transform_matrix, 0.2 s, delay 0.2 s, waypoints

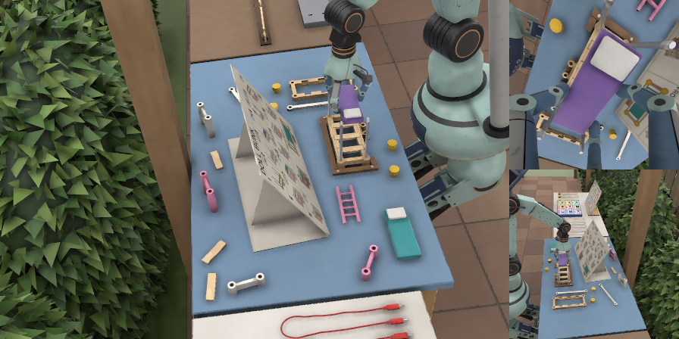R 283 111 155, 1 0 -100, 100 0 1, 70, tips 0 -46 147, 36 21 147, -35 21 146. Base. Camera 520 1328 1164, 1 -70 -71, -99 8 -10
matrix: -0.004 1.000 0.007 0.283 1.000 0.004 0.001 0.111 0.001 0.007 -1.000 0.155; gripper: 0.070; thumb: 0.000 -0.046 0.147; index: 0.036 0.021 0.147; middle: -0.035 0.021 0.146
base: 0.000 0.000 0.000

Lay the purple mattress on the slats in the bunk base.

matrix: 0.007 1.000 0.010 0.284 1.000 -0.007 -0.001 0.112 -0.001 0.010 -1.000 0.069; gripper: 0.055; thumb: 0.000 -0.035 0.145; index: 0.031 0.014 0.145; middle: -0.030 0.013 0.145
base: -0.001 0.000 0.000
